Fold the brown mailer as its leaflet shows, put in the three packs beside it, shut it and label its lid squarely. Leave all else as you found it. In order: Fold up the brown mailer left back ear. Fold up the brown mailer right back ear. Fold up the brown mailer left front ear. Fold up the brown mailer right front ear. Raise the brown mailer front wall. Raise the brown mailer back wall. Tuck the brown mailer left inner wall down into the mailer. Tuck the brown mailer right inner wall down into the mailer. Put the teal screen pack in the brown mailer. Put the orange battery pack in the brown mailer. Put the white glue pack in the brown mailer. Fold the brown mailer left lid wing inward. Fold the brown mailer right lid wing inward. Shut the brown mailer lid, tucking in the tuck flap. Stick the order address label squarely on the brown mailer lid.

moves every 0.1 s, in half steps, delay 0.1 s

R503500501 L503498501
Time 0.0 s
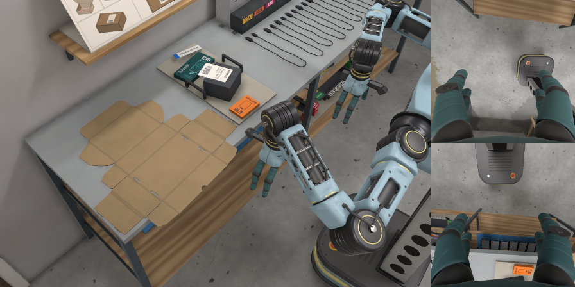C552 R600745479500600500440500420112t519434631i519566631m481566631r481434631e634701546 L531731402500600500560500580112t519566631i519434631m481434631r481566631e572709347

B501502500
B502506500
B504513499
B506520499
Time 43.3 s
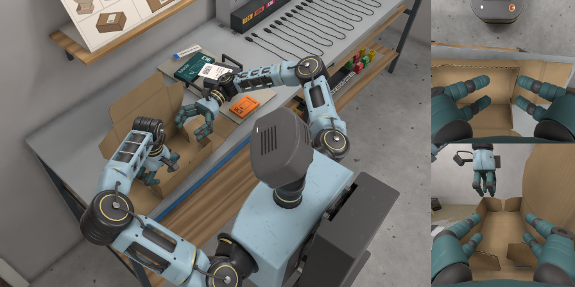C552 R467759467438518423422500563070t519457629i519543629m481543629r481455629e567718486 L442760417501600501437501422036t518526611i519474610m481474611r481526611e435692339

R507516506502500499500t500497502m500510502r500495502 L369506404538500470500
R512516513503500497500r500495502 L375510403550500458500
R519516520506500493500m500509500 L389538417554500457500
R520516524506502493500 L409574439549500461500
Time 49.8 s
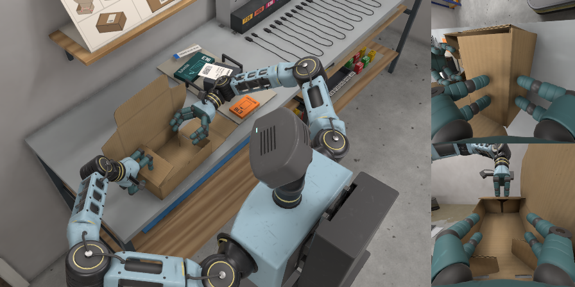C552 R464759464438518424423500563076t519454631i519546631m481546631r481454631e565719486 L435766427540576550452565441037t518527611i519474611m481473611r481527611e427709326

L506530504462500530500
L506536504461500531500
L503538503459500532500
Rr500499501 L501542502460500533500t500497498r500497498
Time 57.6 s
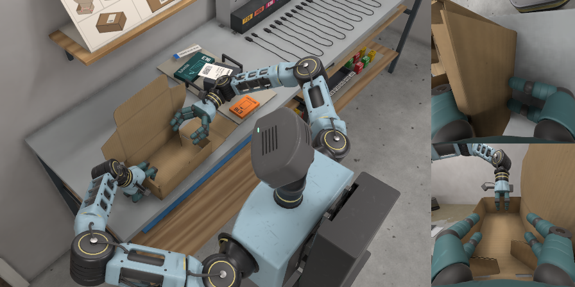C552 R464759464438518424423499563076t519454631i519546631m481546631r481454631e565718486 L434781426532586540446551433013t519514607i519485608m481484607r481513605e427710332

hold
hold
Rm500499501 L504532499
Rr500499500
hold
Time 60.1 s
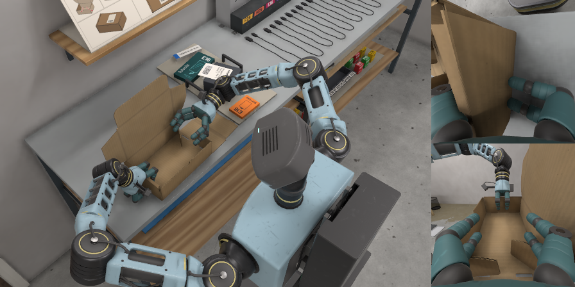C552 R464759464438518424422500563076t519454631i519546631m481546631r481453632e565719486 L434781426531587539445550433013t519514607i519485607m481485607r481513607e427709333

L501532497501502497500
Rr500500499 L502522499499502498500i500501500m500501500
L502506499496500501500i500501500m500500501r500500501
Rm500500501r500500499 L503498501490500506500t500502500i500498500m500498500r500502500
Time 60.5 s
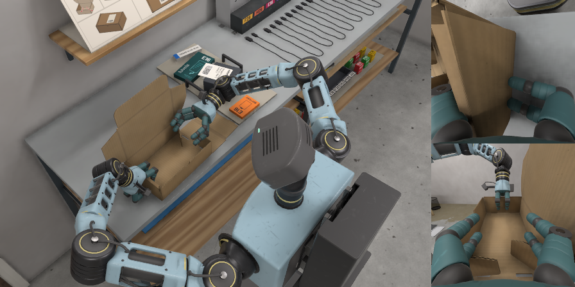C552 R464759464438518424422500563076t519454631i519546631m481546631r481454631e565719486 L434781425530588538445548432013t519514607i519484608m481484608r481513607e427709333

L503496501481500516500t500505500i500496500m500496500r500505500
L503496501471500525500t500498500i500504499m500504499r500498500
L503498501466500529500m500505499r500496500
L500500500465500527500i500506498m500506498r500495499
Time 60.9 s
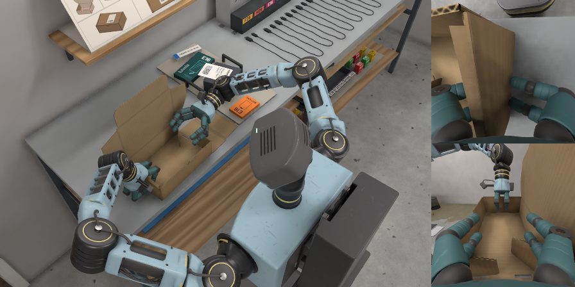C552 R464759464438519424422499563076t519454631i519546631m481546632r481454631e565719486 L434780425520595524440531426012t519514608i519486607m481485607r481514607e430703340

L500502500471500525500t500497499r500496499
L501500502481500516500t500496499i500503499m500504499r500495498
L503500503492500507500t500496498i500504499m500504499r500494497
Rm500500499r500500501 L503500503500500500500r500493496
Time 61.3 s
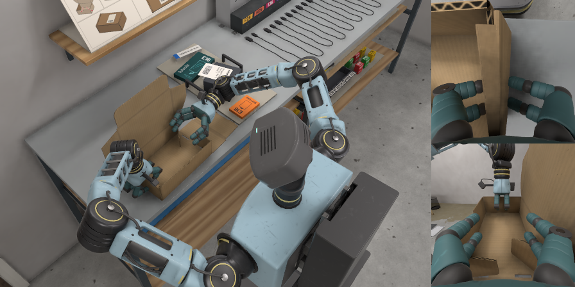C552 R464759464438518424422499563076t519454631i519546631m481546632r481454631e565719486 L433780425509599512438515423008t519513608i519489607m481489607r481513608e433699347

Lt500495497i500504498m500504498r500492496
Li500504497r500492495
R503516501 Lt500495496i500505497m500505497
Lt500495496r500492494
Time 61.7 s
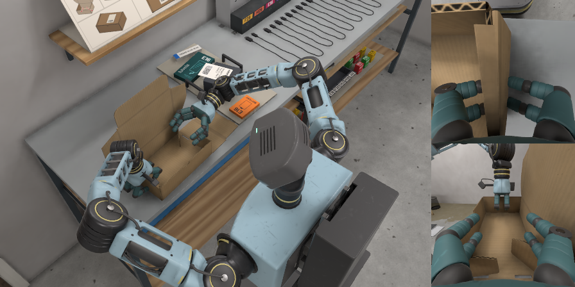C552 R464760464438519424422499563076t519454631i519546631m481546631r481454631e565719486 L433781425510599513438516423006t519512608i519490606m481490606r481511608e433699347

Lt500494496i500506497m500506496r500490493
L503500501505500496500m500507496
Rm500501501 L501502502516500487500t500494496i500507496r500490493
L502502499526502479500t500494496
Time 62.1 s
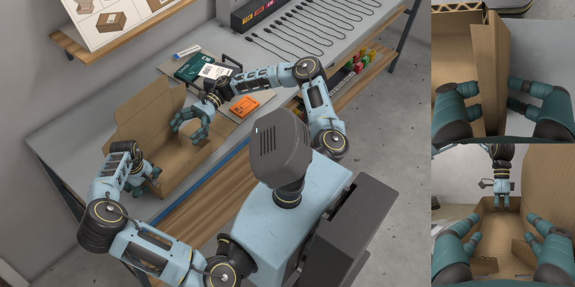C552 R464760464438518424422499563076t519454631i519546631m481546631r481454632e565719486 L433781425512598515438520424004t519511607i519490606m481490607r481511607e432700345

L503502501533502474500t500494497i500506497m500506496r500491494
Rr500500499 L503502501534500471500t500495497m500506496
L503504501534500471500t500496498i500506496r500492495
L501508502529500475500m500507495r500493496
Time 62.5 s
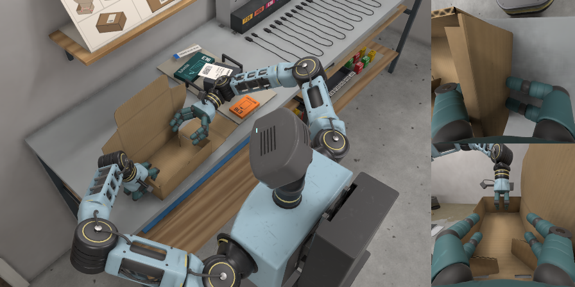C552 R464760464438519424422499563076t519454631i519546631m481546631r481455631e565719486 L434780425527590534443543430006t519510607i519488609m481488609r481510607e428707335

L500516500519500484500t500497499
Rr500499500 L500524500512500491500i500508493m500508493
L500530500r500494497
Rr500498500 L500532500i500508494m500508494
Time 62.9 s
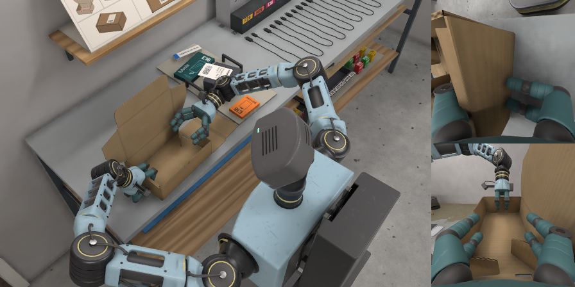C552 R464759464438518424422499563076t519454631i519546631m481546631r481456631e565719486 L434780425532586540445551433008t519511606i519487609m481487609r481511606e427710332

Rr500497500 Lr500494498
hold
Rr500496500
hold
Rm500499500
Rm500499499 L500532500t500498501i500507496m500506496r500495500
L500536500i500506496r500496500
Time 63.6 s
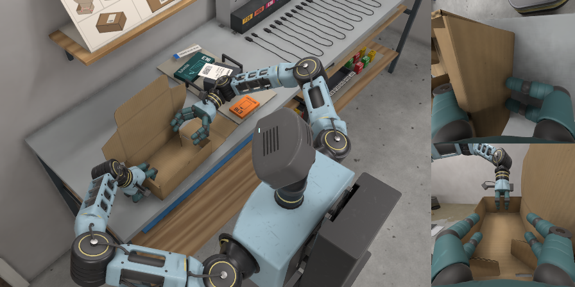C552 R464759464438518424422499563076t519454631i519546631m481546631r481454631e564719486 L434780425531586539445550433008t519511606i519487609m481487609r481511606e427710332

Lt500499501i500505497m500505497r500497500
Rr500497500 L500538500i500505497m500505497r500498501
Lt500499502i500505498m500504497
hold
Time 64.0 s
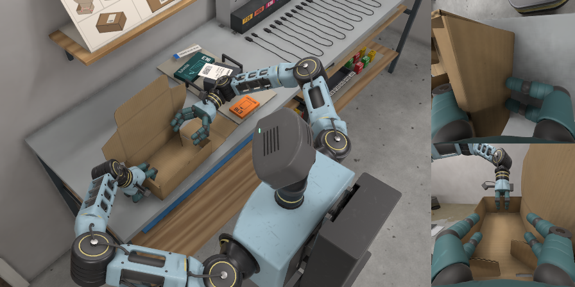C552 R464760464438518424422499563076t519454631i519546631m481546630r481453631e564719486 L434780425531586540445550433009t519511606i519486609m481486609r481510606e427710332

Rm500500501 Lt500500502i500505498
hold
Rr500498499 L500532500t500500501i500502499m500502499r500499501
L503522501t500500499i500501500m500500501r500500501
L503512501t500502500i500498500m500498500r500502500
Rr500499500 L503502501503500497500t500504500i500496499m500496499r500504500
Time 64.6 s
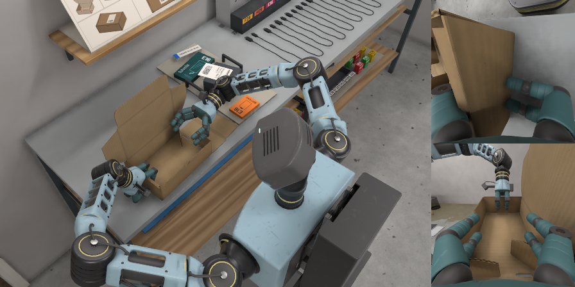C552 R464760464438518424422499563076t519454631i519546631m481546631r481453631e565719486 L434780425532586540446551433011t519511606i519484609m481484610r481511605e427710332

L503498501t500510501i500492499m500492499r500510501
Rr500501500 Lt500510502i500492499m500492499r500511502
Lt500507502i500493500m500493500r500508503
Rm500501500r500502500 Li500498500m500498500
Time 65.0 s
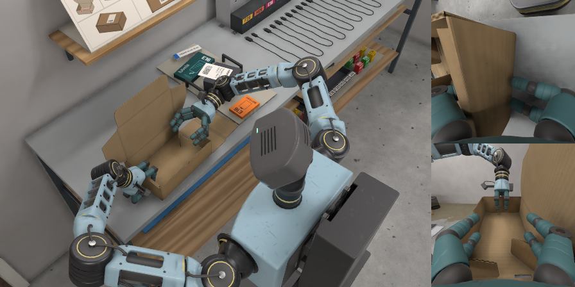C552 R464760464438519424422499563076t519454631i519546631m481546631r481451631e565719486 L434780425532586540446552434026t519520607i519478609m481477609r481519606e427710331

L500500500i500501500m500501500
Rr500502501
Rr500502501
Rr500502501
Rr500503501
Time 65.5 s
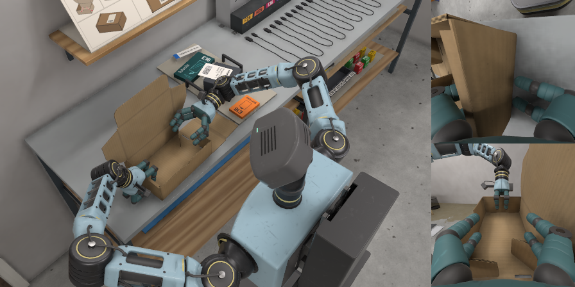C552 R464760464438518424422499563076t519454631i519546631m481546631r481453631e565719486 L434780425533585541446552434030t519523609i519476608m481476609r481523609e427710331

hold
Rr500503500 L499504503
hold
hold
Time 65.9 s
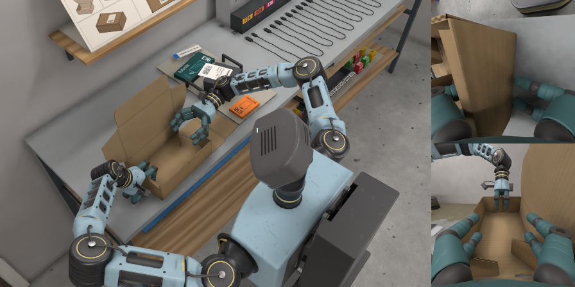C552 R464760464438518424422499563076t519454631i519546631m481546631r481454631e565719486 L434780426533585541446552434030t519523609i519476608m481476609r481523609e427710331

hold
L501500502t500496500i500504500m500505500r500495500
R500512500
R497498493497500499500r500501500 L499500503t500495500i500504500
R496482491501498497500 L499502503t500496500i500504500m500505500r500495500
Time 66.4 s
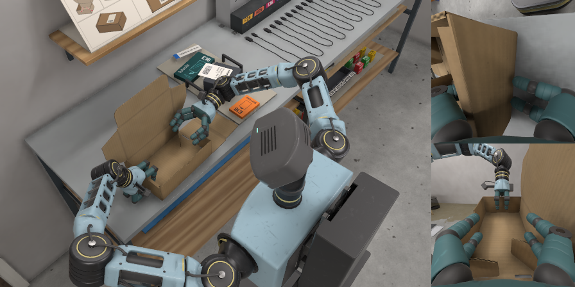C552 R464759464438519424422499563076t519454631i519546631m481546631r481455631e565718486 L434780426533585541446552434022t519519609i519480608m481481609r481518609e427710331

R508460499516490502500 Lt500496501i500504501
R525446514532478511500t500503497i500496496m500496496r500505494 Lt500496501i500499501m500499501r500495501
R542456530548466517500t500512487i500487485m500486485r500515483 Lt500499499i500502499m500502499r500497499
R551474542555460523500t500516482i500484482m500483482r500515482 Lt500499498i500504497m500504498r500497497
